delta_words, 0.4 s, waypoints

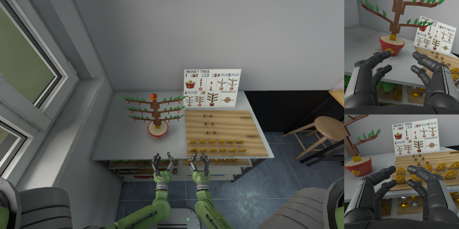R 152 797 311, 1 11 99, 100 9 -2, 24, tips 18 -20 146, 18 20 146, -18 20 147, -18 -20 146. L -47 793 311, 1 10 99, 97 -24 1, 46, tips 18 31 147, 18 -31 147, -18 -31 147, -18 31 147. Base. Head 0 52. Camera 888, 0 79 61, 100 0 0

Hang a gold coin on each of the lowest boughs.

R right 1 down 5 near 2 tipaway 1 ccw 1 tipright 1 open 1t500499500i500500500m500500499 L right 4 down 6 near 3 tipaway 1 cw 1 tipleft 1 close 1m500500500 B500500500
